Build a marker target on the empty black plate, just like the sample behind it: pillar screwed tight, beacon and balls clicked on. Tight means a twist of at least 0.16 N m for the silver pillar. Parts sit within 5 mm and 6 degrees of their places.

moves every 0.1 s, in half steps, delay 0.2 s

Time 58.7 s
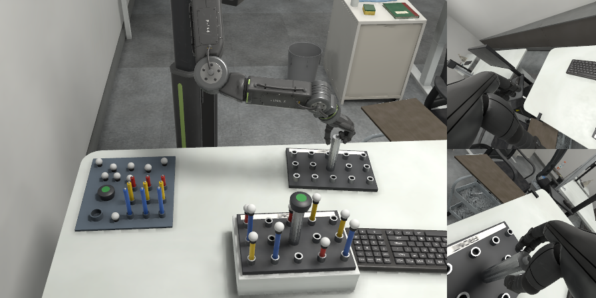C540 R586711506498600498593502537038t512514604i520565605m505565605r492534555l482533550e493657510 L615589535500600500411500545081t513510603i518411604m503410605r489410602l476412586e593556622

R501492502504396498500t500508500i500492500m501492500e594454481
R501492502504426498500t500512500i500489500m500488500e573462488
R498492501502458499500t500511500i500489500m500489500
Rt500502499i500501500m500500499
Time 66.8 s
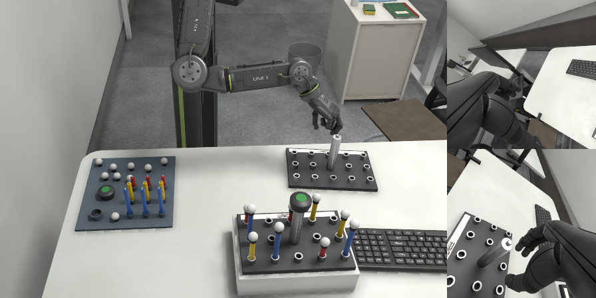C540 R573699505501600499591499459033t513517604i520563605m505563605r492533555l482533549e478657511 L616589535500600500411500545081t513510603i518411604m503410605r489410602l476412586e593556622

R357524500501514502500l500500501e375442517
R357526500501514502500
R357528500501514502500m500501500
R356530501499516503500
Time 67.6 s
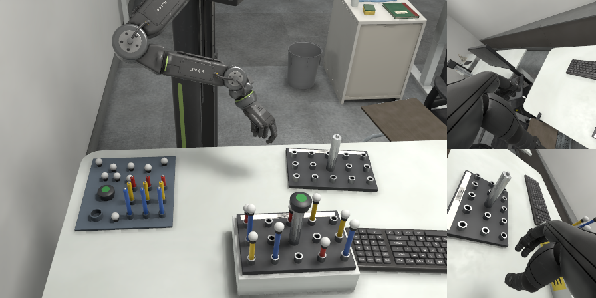C540 R527707505501600500584500445033t513517605i520563605m505562605r492534556l482533550e438639518 L615589535500600500411500545081t513510603i518411604m503410605r489410602l476412586e593556622

R353534500499516503500e432454597
R355534499499516503500e441486647
R356534501498516501500e461516685
R356534501498516501500e484528693
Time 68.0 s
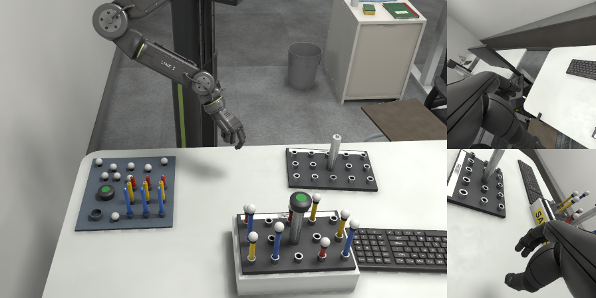C540 R502713504500600501578500438033t513517605i520563605m505563605r492534556l482533550e422629537 L616589535500600500411500545081t513510603i518411604m503410605r489410602l476412586e593556622

R358534502498516501500e502526668
R357534500498516501500e513520633
R359536499498514501500e515514600
R359536499498514501500e514508570
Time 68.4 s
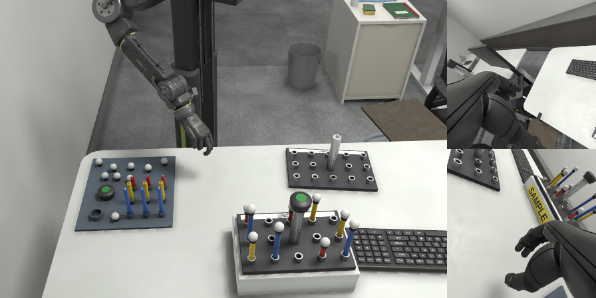C540 R481718504500600501573500432033t513517605i520563605m505563605r492534556l482533550e420632559 L615588536500600500411500545081t513510603i518411604m503410605r489410602l476412586e593556622

R362538500498514501500e511506547
R364538500498516501500e511510532
R373540502498514501500
R390538502498512501500
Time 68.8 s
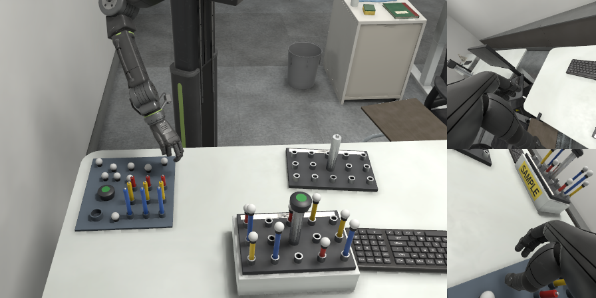C540 R459725504500600501568500426033t513517605i520563605m505563605r492534556l482533550e422633572 L615589535500600500411500545081t513510603i518411604m503410605r489410602l476412586e593556622

R427526502498508501500
R462514503
R486504502
hold
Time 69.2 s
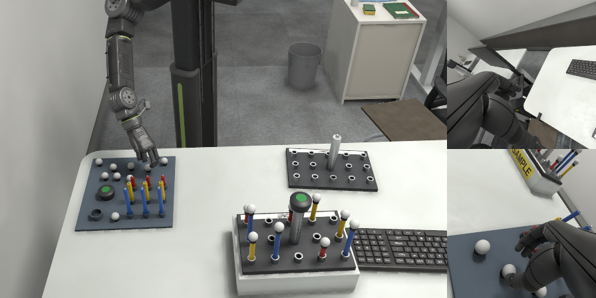C540 R443730503501600500563500422033t513517605i520563605m505563605r492534556l482533550e425638576 L615589536500600500411500545081t513510603i518411604m503410605r489410602l476412586e593556622

hold
hold
R501518502
R501536502t500504500i500498500m500497500
R501538502t500510500i500492500m500491500
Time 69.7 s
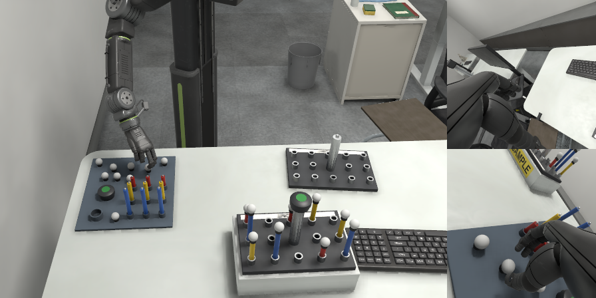C540 R442731503500600500562500422033t513517605i520563605m505563605r492534556l482533550e425638576 L615589535500600500411500545081t513510603i518411604m503410605r489410602l476412586e593556622

R501528502t500513500i500489500m500488500
Rt500506500i500489500m500494500
Rt500503500i500495500m500497500
Rt501507498i499499499m500497499r500500499
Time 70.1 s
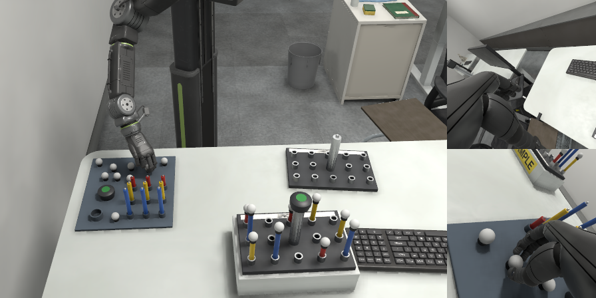C540 R442736503500600500562500422016t513525605i520554605m505554606r492534556l482533550e428643575 L615589535500600500411500545081t513510603i518411604m503410605r489410602l476412586e593556622

Rt501513495i499497498m500495497r500500498l500500498
R499502503t502518494i498494498m500493497r500500497
R500496500t502516495i499493498l501500498
R501470491m499492497r500500498l501500498
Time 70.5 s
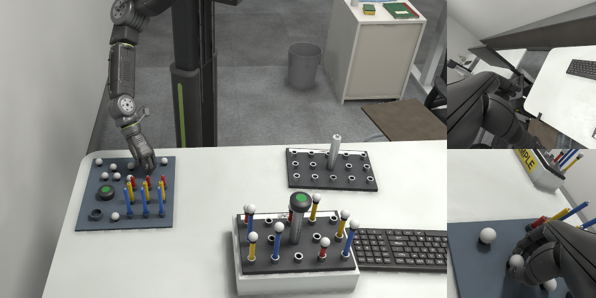C540 R442736503500600500562500422015t513526604i520554605m505553605r492534554l482533549e428643575 L615589536500600500411500545081t513510603i518411604m503410605r489410602l476412586e593556622

R505440474t501514495r500500498
R509418449r500500498l500500498
R514414423e466458453
R517430409r500500498l500500498e487492447
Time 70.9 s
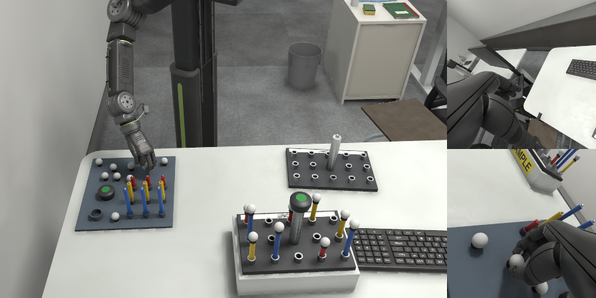C540 R442731501500600500562500422014t513527604i520554605m505553605r492534552l483533547e426640574 L615589535500600500411500545081t513510603i518411604m503410605r489410602l476412586e593556622

R517454409e506520452
R512474435r500500498l500501498e512526467
Re510518481
hold
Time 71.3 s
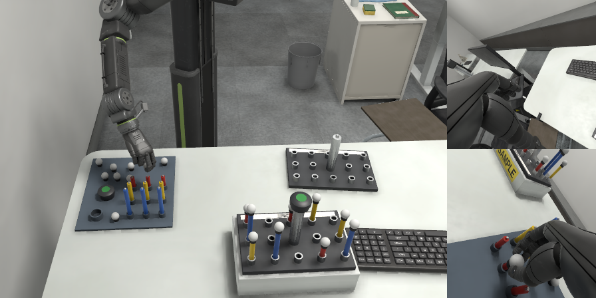C540 R444721487500600500563500422014t513527604i520554605m505553605r492533550l482533545e423637567 L615589535500600500411500545081t513510603i518411604m503410605r489410602l476412586e593556622

Rr499501499l500501499
hold
hold
R496500502e503508503
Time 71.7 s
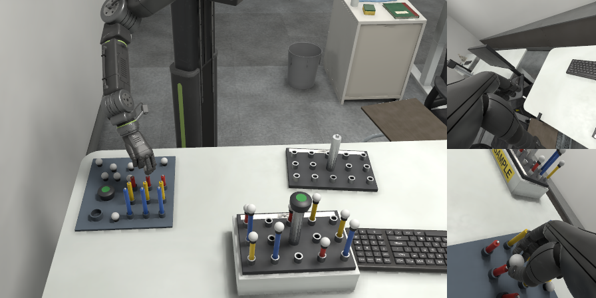C540 R445720484500600500562500422014t513527604i520554605m505553605r492534548l482535543e424639564 L616589536500600500411500545081t513510603i518411604m503410605r489410602l476412586e593556622

R495502504t500514495r500501499e509514505
R495506504e514520507
R497510503e516522507
R499516503e514522503
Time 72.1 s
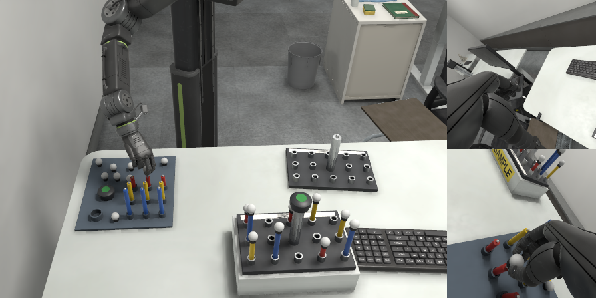C540 R445720484500600500562500422014t513527604i520554605m505553605r491535547l482535543e424640565 L616589535500600500411500545081t513510603i518411604m503410605r489410602l476412586e593556622

R501518502
R499516503
R499514503
R499510503
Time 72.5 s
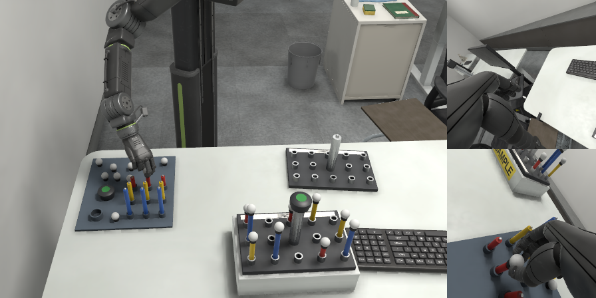C540 R444723484500600500562500422014t513527604i520554605m505553605r491535547l482535543e426643566 L616589535500600500411500545081t513510603i518411604m503410605r489410602l476412586e593556622

R499504503
R499492503
R499478503t500513496i498492498r500501500
R499456503
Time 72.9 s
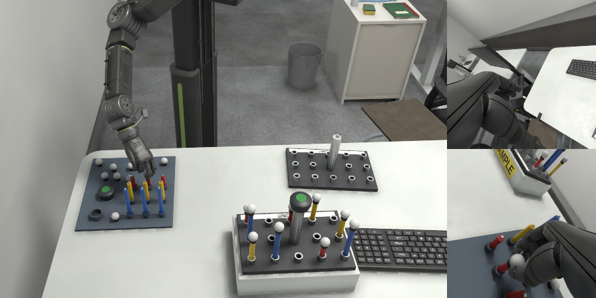C540 R444724484500600500562500422013t513527604i520554605m505553605r491535547l482535543e427644565 L616589536500600500411500545081t513510603i518411604m503410605r489410602l476412586e593556622

R501438502
R501446502
hold
R499486503
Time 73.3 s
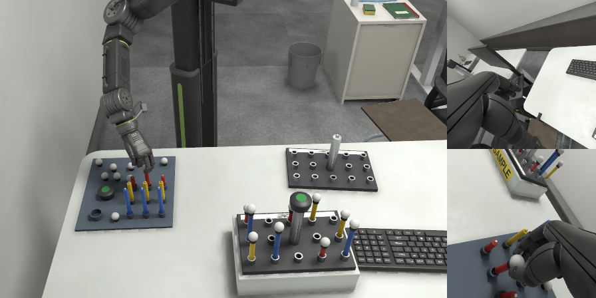C540 R444717484500600500562500422014t512527604i520553605m504553605r492536547l482535543e425641567 L615589535500600500411500545081t513510603i518411604m503410605r489410602l476412586e593556622

hold
hold
hold
R516470508500494500500e503500512
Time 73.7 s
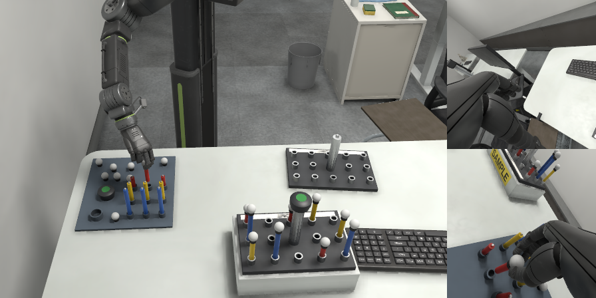C540 R444715484500600500562500422014t512527604i520553605m504553605r492536547l482535543e424639567 L616589535500600500411500545081t513510603i518411604m503410605r489410602l476412586e593556622

R537442515500488500500e499492520
R571430525503482501500e496486523
R599438535503480501500e494486517
R623456543503478501500
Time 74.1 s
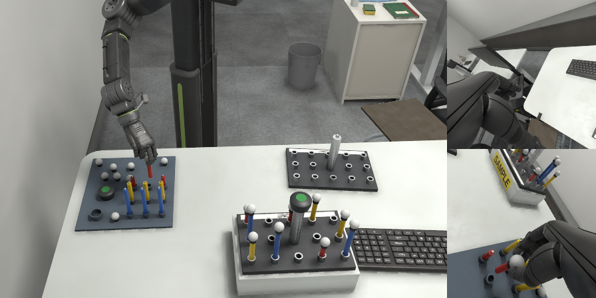C540 R448710485500600500565500424014t512527604i520553605m504553605r492536547l482535543e424638569 L615589535500600500411500545081t513510603i518411604m503410605r489410602l476412586e593556622

R636470546502476499500
R640482546502476499500
R643490548502476499500
R643498548502476499500
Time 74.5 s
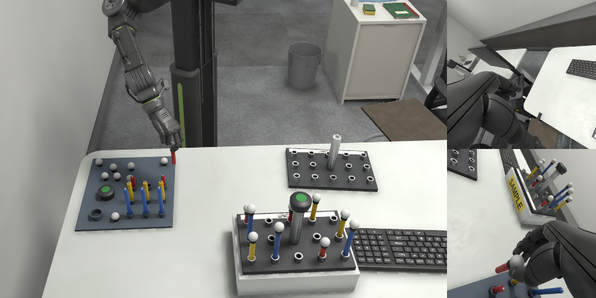C540 R467703491498600501574502433014t512527604i520553605m504552605r492536547l482535543e423637571 L616589535500600500411500545081t513510603i518411604m503410605r489410602l476412586e593556622

R643502549502476499500e530546473
R642506550502476499500
R642508550502476499500
R641512548502476499500
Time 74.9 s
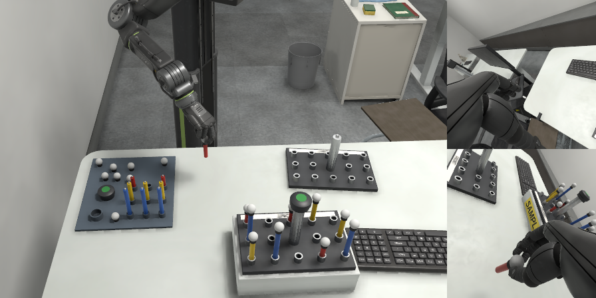C540 R490703499498600502582503443014t512527604i520553605m504552605r492536547l482535543e427644569 L616589535500600500411500545081t513510603i518411604m503410605r489410602l476412586e593556622

R641514548502476499500
R641516548502476499500
R641518548503476501500
R641520548501476502500
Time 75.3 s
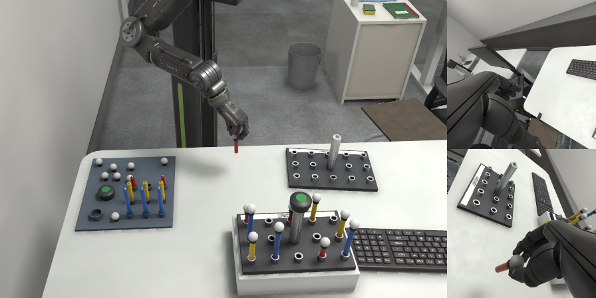C540 R513705506497600503589504455014t512527604i520553605m504552605r492536547l482535543e436654564 L616589535500600500411500545081t513510603i518411604m503410605r489410602l476412586e593556622

R638524547501476502500t500514495i499493497m501494497e600564470
R638526547500476500500e604556468
R636528548502476499500e601548463
R626530544502478499500e595538463
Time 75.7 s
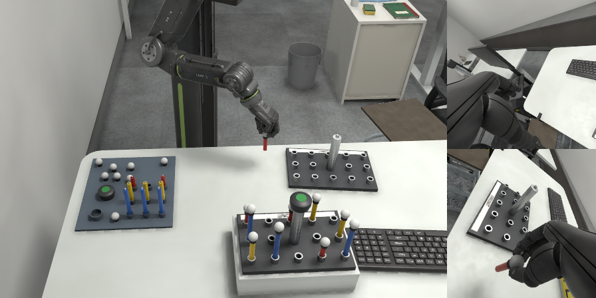C540 R536709514495600503594506467014t512527604i520553605m505553605r492536547l482535543e450665558 L616589535500600500411500545081t513510603i518411604m503410605r489410602l476412586e593556622

R608530538502480499500
R573522526
hold
hold
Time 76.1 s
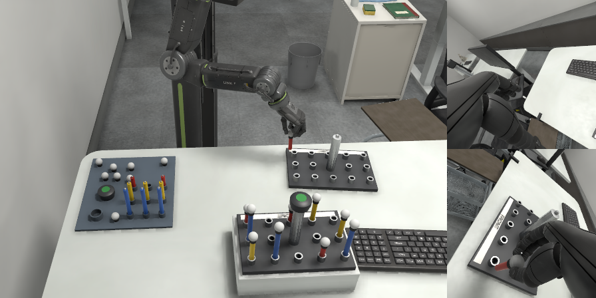C540 R556714520494600503597506479014t511527604i520553605m506553605r492536547l482535543e465672552 L616589535500600500411500545081t513510603i518411604m503410605r489410602l476412586e593556622

hold
R499500503
hold
R498502501t502514496m500494498
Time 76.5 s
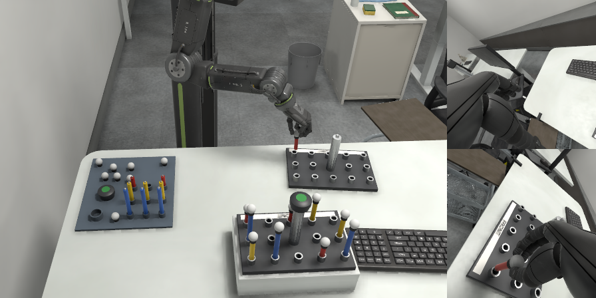C540 R559715521495600504598506480014t511527604i520553605m506553605r492536547l482535543e469673552 L615589536500600500411500545081t513510603i518411604m503410605r489410602l476412586e593556622

R493506499
R490510497
R493510499
R496512502
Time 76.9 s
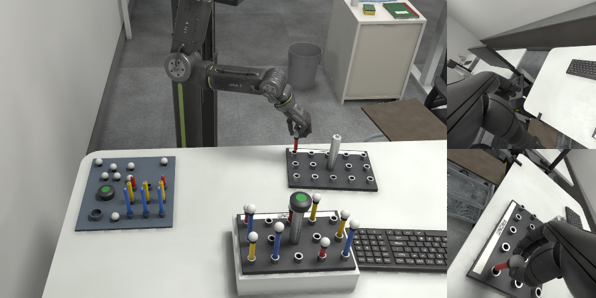C540 R558716521495600504598506480014t512527604i520553605m506553605r492536547l482535543e469673552 L616589535500600500411500545081t513510603i518411604m503410605r489410602l476412586e593556622

R499518503
R499520503
hold
hold
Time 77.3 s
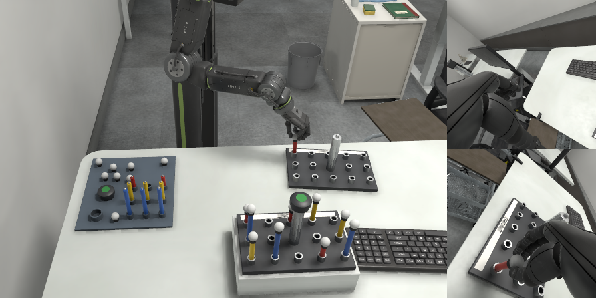C540 R558719521495600504598506480014t512527604i520553605m506553605r492536547l482535543e469673552 L616589535500600500411500545081t513510603i518411604m503410605r489410602l476412586e593556622

hold
hold
R504510505494500507500t503514496
R507518508492500512500t502511497i499494499m500495499e520504492
R509516507492500512500t500504499i500498499m500498499
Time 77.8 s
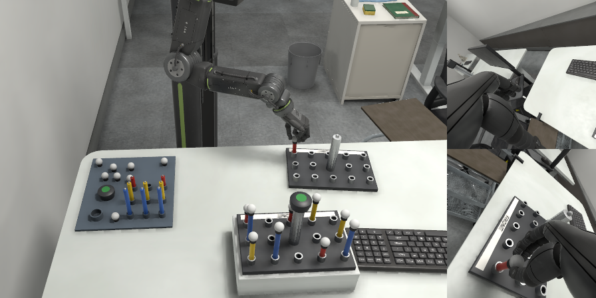C540 R558720521495600504598506480014t512527604i520553605m506553605r492536547l482535543e469673552 L616589535500600500411500545081t513510603i518411604m503410605r489410602l476412586e593556622

Rt499499500i500500499m500501500
Rt499499500i500501500m500502500
Rt499498500i500502500m500502500
Rt500498500i500503500m500503500
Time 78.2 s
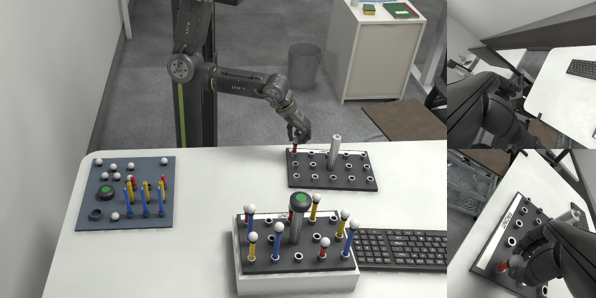C540 R559722521489599500597511480016t512525605i521554604m506554605r492536547l482535543e471673551 L616589535500600500411500545081t513510603i518411604m503410605r489410602l476412586e593556622

Rt500493500i500506500m500505500r500499501l500500501
Rt501493500i500507501m500507500r500499504l501498502
Ri499504501r500499503l500498504
Rr500499506l500499503
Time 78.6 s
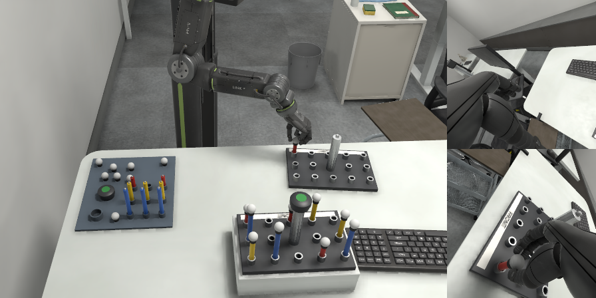C540 R559723521489599500597511480023t512522605i521558605m506557605r492536547l482535543e471673551 L616589535500600500411500545081t513510603i518411604m503410605r489410602l476412586e593556622

Rr500499504
Rt500499500r500500504l500500501
Ri500501500r500500502l500500501
Rl500500501
